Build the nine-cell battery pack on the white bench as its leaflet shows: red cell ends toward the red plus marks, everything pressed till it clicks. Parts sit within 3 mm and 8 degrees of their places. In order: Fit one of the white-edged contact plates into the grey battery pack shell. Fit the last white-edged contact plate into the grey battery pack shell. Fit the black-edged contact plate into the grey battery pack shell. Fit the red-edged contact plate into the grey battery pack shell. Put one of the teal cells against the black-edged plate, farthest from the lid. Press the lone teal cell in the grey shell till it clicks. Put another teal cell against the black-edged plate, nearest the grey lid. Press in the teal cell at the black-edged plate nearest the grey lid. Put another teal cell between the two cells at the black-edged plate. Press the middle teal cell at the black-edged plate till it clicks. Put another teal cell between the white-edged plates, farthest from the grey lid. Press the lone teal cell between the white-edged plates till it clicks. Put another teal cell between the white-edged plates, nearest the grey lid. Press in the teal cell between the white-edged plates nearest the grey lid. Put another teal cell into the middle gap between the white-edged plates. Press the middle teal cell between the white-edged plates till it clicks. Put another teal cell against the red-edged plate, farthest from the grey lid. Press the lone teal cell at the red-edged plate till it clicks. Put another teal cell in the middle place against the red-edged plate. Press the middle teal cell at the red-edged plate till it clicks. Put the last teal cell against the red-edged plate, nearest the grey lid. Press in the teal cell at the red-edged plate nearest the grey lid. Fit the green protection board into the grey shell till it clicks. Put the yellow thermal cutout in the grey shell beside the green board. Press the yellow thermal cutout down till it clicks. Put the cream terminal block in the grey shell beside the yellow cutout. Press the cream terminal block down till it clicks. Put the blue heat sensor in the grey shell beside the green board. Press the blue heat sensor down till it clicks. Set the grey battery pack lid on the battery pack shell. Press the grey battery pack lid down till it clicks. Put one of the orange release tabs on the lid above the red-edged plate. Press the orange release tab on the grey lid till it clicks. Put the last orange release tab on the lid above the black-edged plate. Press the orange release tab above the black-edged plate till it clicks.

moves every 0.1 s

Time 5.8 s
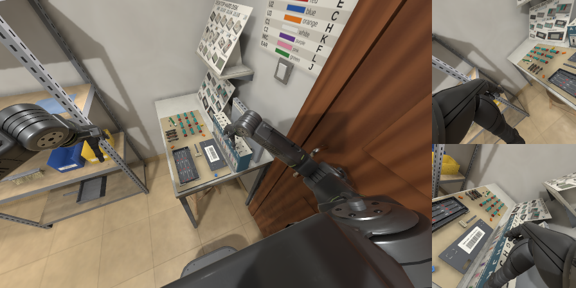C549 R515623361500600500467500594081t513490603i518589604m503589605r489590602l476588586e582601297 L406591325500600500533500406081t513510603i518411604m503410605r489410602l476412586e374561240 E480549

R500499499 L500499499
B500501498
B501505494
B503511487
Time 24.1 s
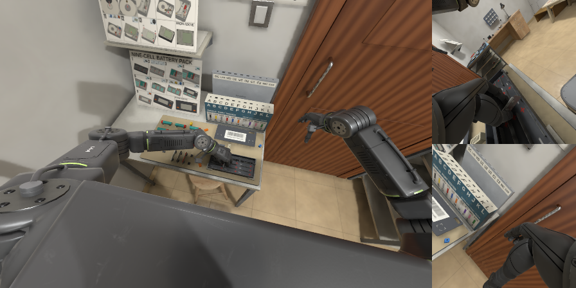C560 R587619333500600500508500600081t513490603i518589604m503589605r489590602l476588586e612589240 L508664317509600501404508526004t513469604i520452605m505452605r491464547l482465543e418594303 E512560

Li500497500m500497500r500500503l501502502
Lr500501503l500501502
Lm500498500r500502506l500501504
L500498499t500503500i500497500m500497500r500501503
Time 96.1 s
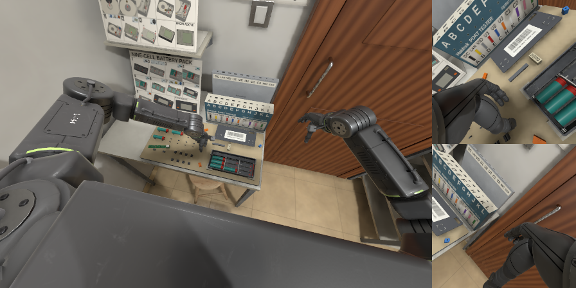C560 R587620333500600500508500600081t513490603i518589604m503589605r489590602l476588586e612589240 L479657337490592462477461411032t513483605i520438605m505438605r491466556l482466549e417564317 E512560

L426498560509500498500e465489484
L425499560512500498500e470493484
L426498560514500497500e474495485
L426499559517500496500e478499486
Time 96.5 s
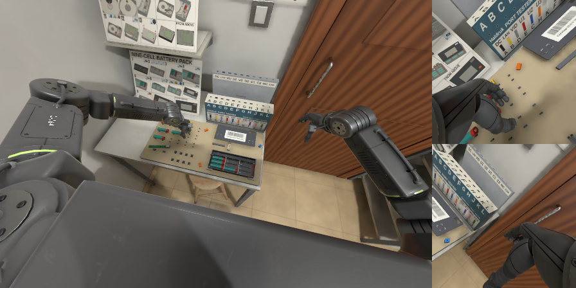C560 R587620333500600500508500600081t513490603i518589604m503589605r489590602l476588586e613589240 L457657357493596471476471408032t513483605i520438605m505438605r491466556l482466549e406562312 E512560

L427499558519500496500
L430499555520500496500
L436500550519499496500
L451504538516499497500
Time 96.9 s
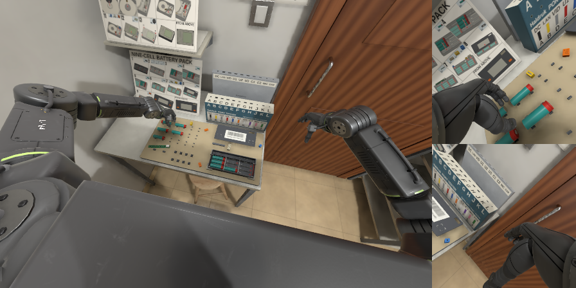C560 R587619333500600500508500600081t513490603i518589604m503589605r489590602l476588586e613589240 L435657376498599490474490404032t512483605i520438605m505438605r491466556l482466549e401562308 E512560

L466509526512500498500
L482509514507500499500
hold
hold
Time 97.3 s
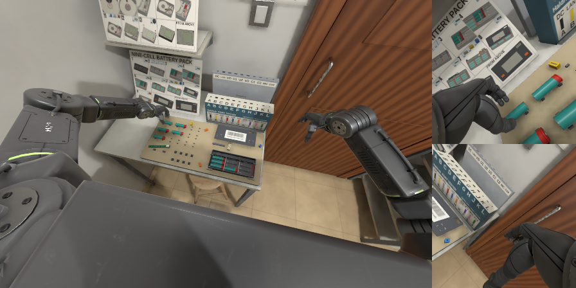C560 R587619333500600500508500600081t513490603i518589604m503589605r489590602l476588586e613589240 L427659383500600500475500403032t512483605i520438605m505438605r491466556l482466549e402565308 E512560

hold
hold
hold
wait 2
L502500497
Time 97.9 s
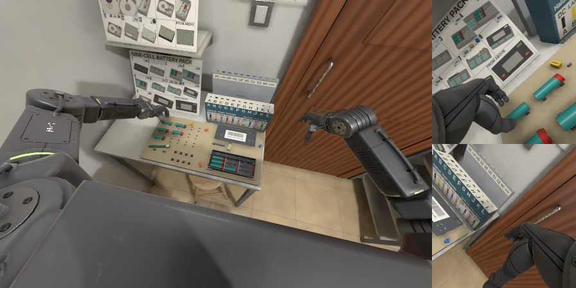C560 R587619333500600500508500600081t513490603i518589604m503589605r489590602l476588586e613589240 L427659383500600500475500403032t512483605i520438605m505438605r491466556l482466549e402565308 E512560

hold
hold
L501499498
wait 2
L501510498t500495500i500506500m500505500l501501501
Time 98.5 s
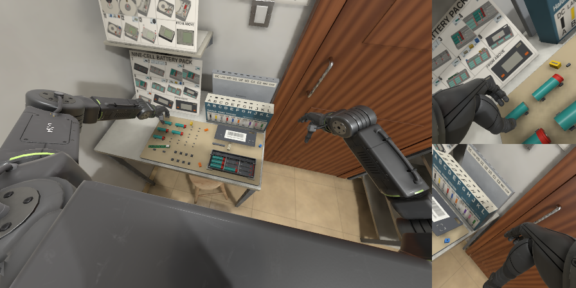C560 R587619333500600500508500600081t513490603i518589604m503589605r489590602l476588586e613589240 L427660383500600500475500403032t512483605i520438605m505438605r491466556l482466549e402566308 E512560

L501519498
L501522498t500495500i500506500m500505500
L500517499t500495500i500506500m500505500
Lt500496500i500506500m500505500
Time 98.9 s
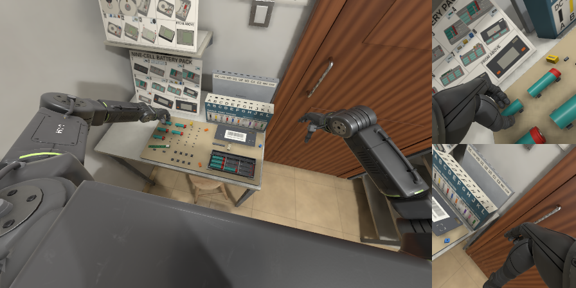C560 R587619333500600500508500600081t513490603i518589604m503589605r489590602l476588586e613589240 L427665383500600500475500403021t513478605i520445606m505444605r491467556l482467550e406569309 E512560

Lt500496500i500506500m500505500
Lt500500499i500501499m500505500
Lt500498499i500503499m501500500
Lt501492498i499505499m500501499r500500499l500500499
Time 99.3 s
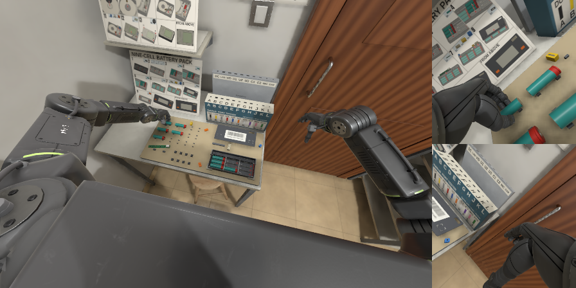C560 R587619333500600500508500600081t513490603i518589604m503589605r489590602l476588586e613589240 L427666383500600500475500403016t513477604i520448605m505448606r491467556l482467550e406570310 E512560

Lt501488497i499507498m500503498r500500498l500500498
Lt501486497i499508498m499505498r500500497e499504497
L500497498l501500498
L501488498r500500498l501499498
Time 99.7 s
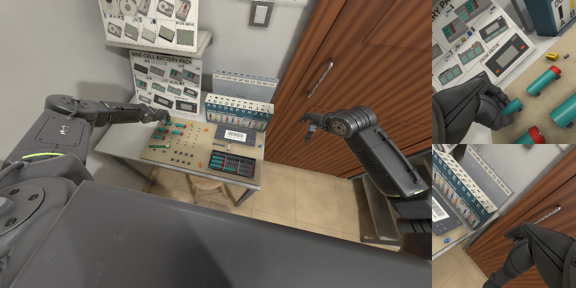C560 R587619333500600500508500600081t513490603i518589604m503589605r489590602l476588586e613589240 L427666383500600500475500403014t513475605i521449606m505448605r491467553l482467548e406571309 E512560

L504479496500503500500i498508497m500505498r500500498
L516473488499515501500r500500498l500500498e484483494
L530471478498529501500e483485492
L546478467497543502500t502487496r500500498l500500498e485499489
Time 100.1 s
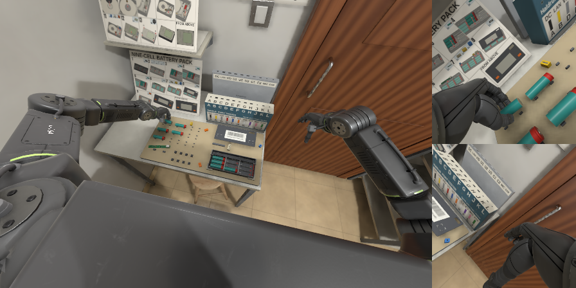C560 R587619333500600500508500600081t513490603i518589604m503589605r489590602l476588586e613589240 L430660381499600499464499407014t512475605i520449606m505448605r492467551l482467546e402567307 E512560

L558485461496554502500
L565492457496561502500r500499498l500499498
L568495455497565502500
L570497453497567502500
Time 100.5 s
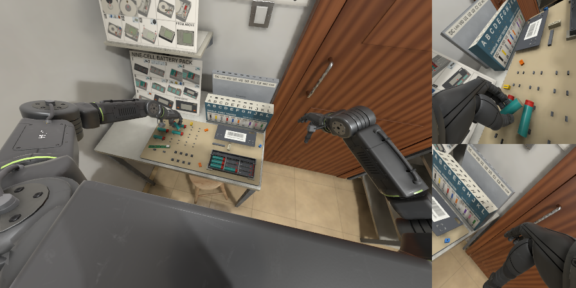C560 R587620333500600500508500600081t513490603i518589604m503589605r489590602l476588586e613589240 L448657369493600497418493443014t512475605i520449606m505448605r492466549l482466543e400570305 E512560

L571498452498567503500e529513517
L571498452498567504500t503487496r500499499l500499499e537510522
L570499452499567504500e544508525
L569499452500567504500e550508525
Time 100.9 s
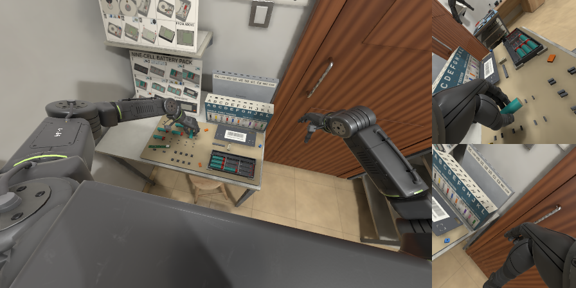C560 R587620333500600500508500600081t513490603i518589604m503589605r489590602l476588586e613589240 L469657354488599502401488510014t513475605i520449606m505448605r492465548l482465543e409573310 E512560

L569499451501567504500e557507525
L568499451502567504500r500499499e563506523
L567499451503567504500e569504521
L567499452504567504500e574502517
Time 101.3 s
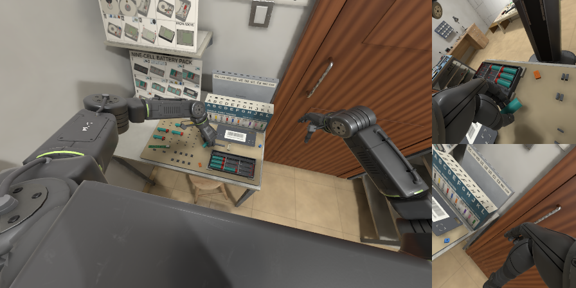C560 R587620333500600500508500600081t513490603i518589604m503589605r489590602l476588586e612589240 L490657340489599513433483572014t513475605i520449606m505448605r492464547l482465542e427575317 E512560

L566499452504566503500e579500513
L563499455505563502500e576500506
L558499457504559501500e573500500
L546502466504547500500
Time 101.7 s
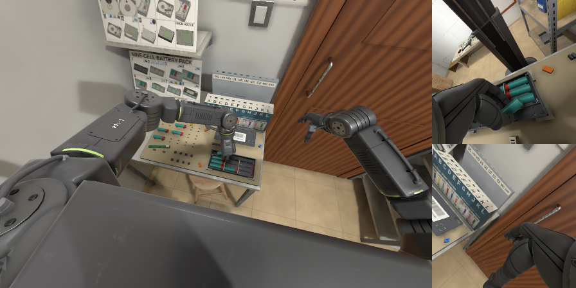C560 R587620333500600500508500600081t513490603i518589604m503589605r489590602l476588586e612589240 L510657326499598522495478597014t513475605i520449606m505448605r492464547l482465542e449575320 E512560

L533507475502534500500
L518508485501519500500
L508505492501509500500
hold
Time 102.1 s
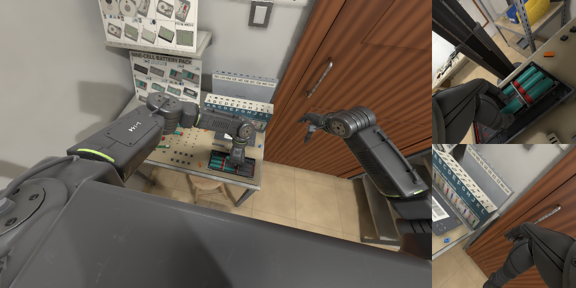C560 R587620333500600500508500600081t513490603i518589604m503589605r489590602l476588586e612589240 L519659320506597523524476594014t513475605i520449606m505448605r492464547l482465542e461577318 E512560

hold
hold
hold
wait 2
L498499500
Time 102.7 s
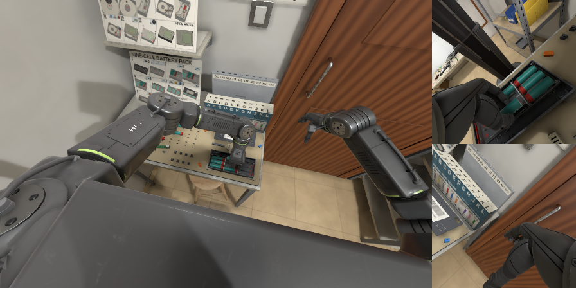C560 R587620333500600500508500600081t513490603i518589604m503589605r489590602l476588586e612589240 L519659319506597524524476594014t513475605i520449606m505448605r492464547l482465542e461577318 E512560

L497499501
Lt501488496
hold
hold
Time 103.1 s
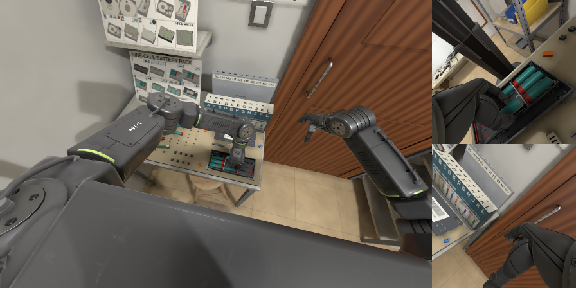C560 R587620333500600500508500600081t513490603i518589604m503589605r489590602l476588586e612589240 L518659320506597524524476594014t512475604i520449606m505448605r492464547l482465542e461577318 E512560

L498500499
L498503497500499499500
L497507496499498498500
L497510496
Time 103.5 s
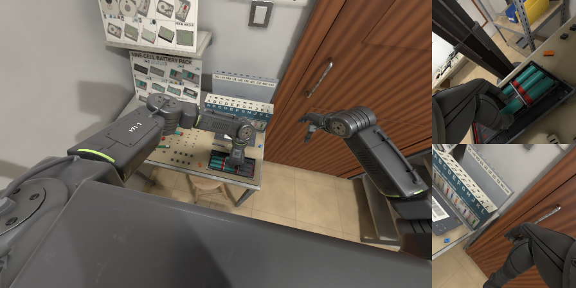C560 R587620333500600500508500600081t513490603i518589604m503589605r489590602l476588586e612589240 L518661319506597523523476594014t512475604i520449606m505448605r492464547l482465542e460577318 E512560

L498511497
L499508498
L499504499500500499500
L499501499
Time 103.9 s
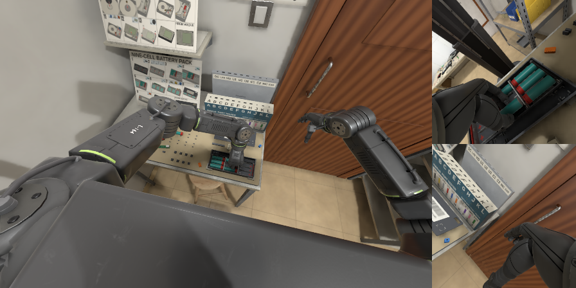C560 R587620333500600500508500600081t513490603i518589604m503589605r489590602l476588586e612589240 L518663319507597523522476595014t512475604i520449606m505448605r492464547l482465542e460579317 E512560

hold
hold
L499500499t501494499i500504499m500503499
L499501499t500501500i500501500m500501500
Li500499500m500499500
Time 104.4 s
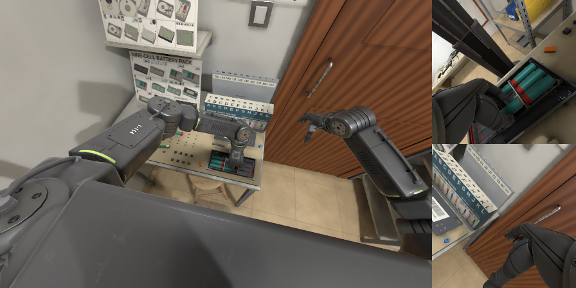C560 R587620333500600500508500600081t513490603i518589604m503589605r489590602l476588586e612589240 L518664319507597523522476595015t512476605i520449606m505448605r492464547l482465542e460580317 E512560

Lt500501500i499498500m500498500
Lt500501500i500497500m500497500
L499498499t500502500i500497500m500497500
L499493499i500495500m500497500r500501502l500500502
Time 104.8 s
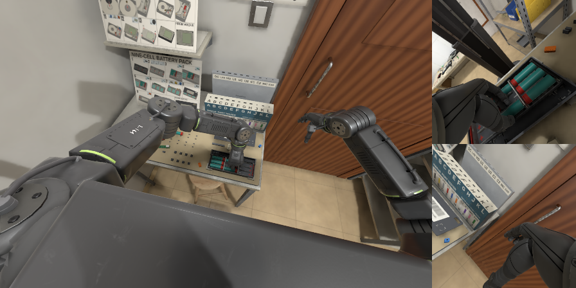C560 R587620333500600500508500600081t513490603i518589604m503589605r489590602l476588586e612589240 L518664319507597523522476595020t512478605i520446606m505445605r492464547l482465542e460580317 E512560

L498489499r500502505l500501503
L498490499l501503503
Lm500499500l500501503
Lr500500502l500500502
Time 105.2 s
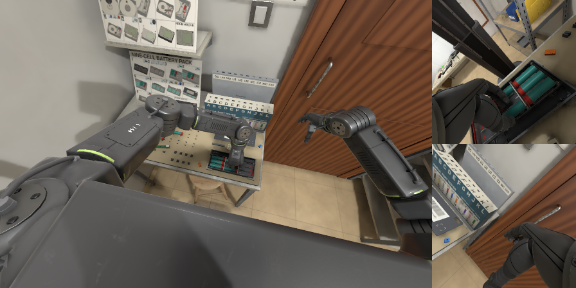C560 R587620333500600500508500600081t513490603i518589604m503589605r489590602l476588586e612589240 L518661319507597523522476595024t512479605i520442606m506443605r492466552l482467546e459578318 E512560

Li500501500l500500501
Lr500500502l500500501
Ll500500501
L500499500r500500502l500500501
L501498504r500500502l501500503
L502497508501501501500
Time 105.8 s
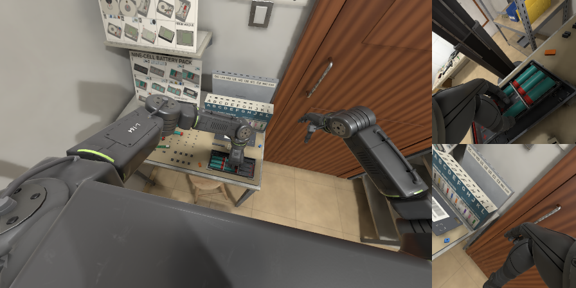C560 R587620333500600500508500600081t513490603i518589604m503589605r489590602l476588586e612589240 L518661319507597523522476595024t512479605i520443606m506442605r492466555l482467549e459578318 E512560

L503498512501502502500l500500501e513496499
L503500513e516495499
L502503510e515496499
L501506506e512498498
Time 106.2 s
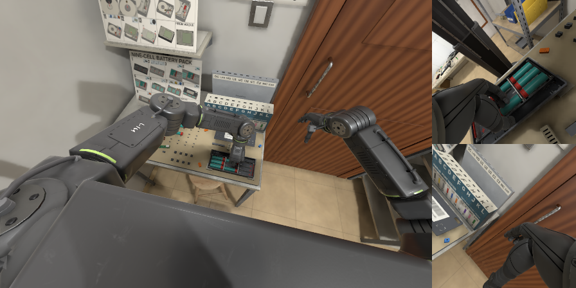C560 R587620333500600500508500600081t513490603i518589604m503589605r489590602l476588586e612589240 L519661323506597523524476594024t512479605i520443606m506442605r492466556l482467550e463577317 E512560

L499505502
Li500500499
hold
hold
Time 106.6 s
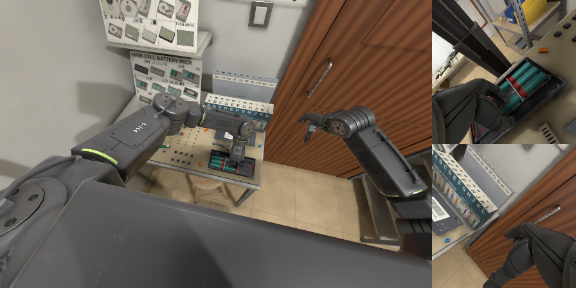C560 R587620333500600500508500600081t513490603i518589604m503589605r489590602l476588586e612589241 L520661324506597523524476594024t512479605i520443605m505443605r492466556l482467550e465577318 E512560

hold
Li500500501
L499502502t501503500i500497501m500496501
L498495502502498499500t501504500i500495501m500494501
L494487504503494499500i500494501m500493501
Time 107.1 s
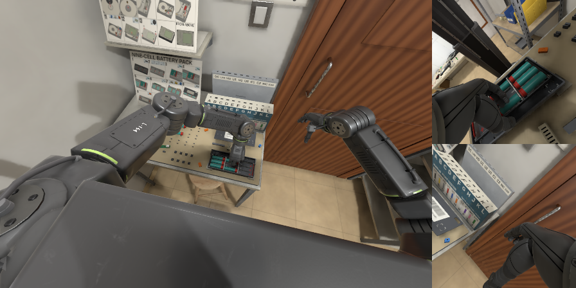C560 R587620333500600500508500600081t513490603i518589604m503589605r489590602l476588586e612589241 L519661324506597523524476594028t513481605i520441605m505441605r492466556l482467550e464576318 E512560

L483485508507480499500t500502500
L470486513512465499500i500499500m500499500e456482513
L459492518516452501500i500501500m500502500e450480512
L453496522517443502500e451480509
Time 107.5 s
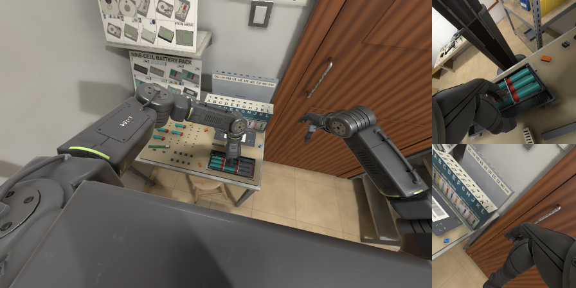C560 R587620333500600500508500600081t513490603i518589604m503589605r489590602l476588586e612589240 L512657328498594534496465594033t513483605i520437606m505437606r492466556l482467550e453571321 E512560

L450499525515438504500i500501500e456483505
L450499528513435506500e461486502
L448500530509434506500e463490499
L447500530505433505500e464493497
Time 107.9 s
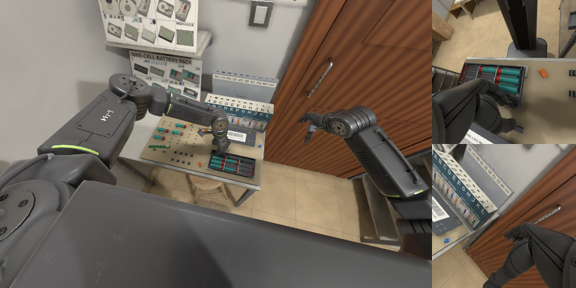C560 R587620333500600500508500600081t513490603i518589604m503589605r489590602l476588586e612589240 L496657337467587536442451565032t513483605i520438606m505438606r492466556l482467550e440566322 E512560

L446499532502433502500e461495494
L444499532500433498500e458497492
L443499533500433493500e453498488
L443499532501434489500
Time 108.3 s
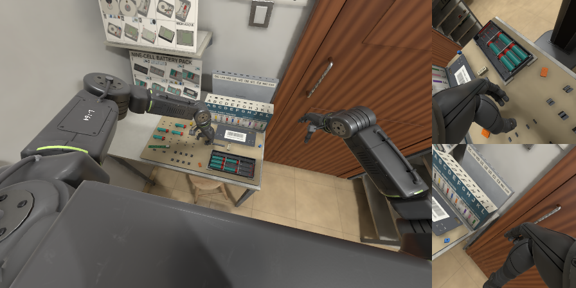C560 R587620333500600500508500600081t513490603i518589604m503589605r489590602l476588586e612589240 L479657346451587506414451510032t513483605i520438606m505438606r492466556l482467550e427564320 E512560

L442498532503435485500
L442498530507436482500
L442498528512437480500
L443498526516439480500
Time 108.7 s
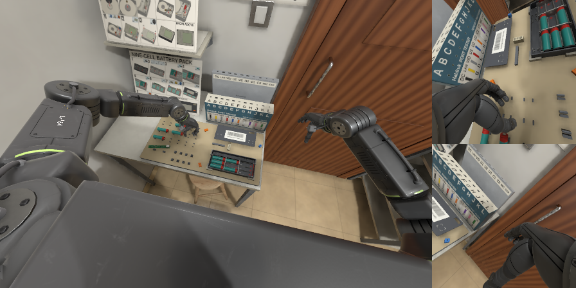C560 R587620333500600500508500600081t513490603i518589604m503589605r489590602l476588586e613589240 L462657356472594483422467448032t513483605i520438606m505438606r492466556l482467550e409564313 E512560

L447499523519443482500
L453500519521448485500
L464505514518459489500
L475509510514471493500
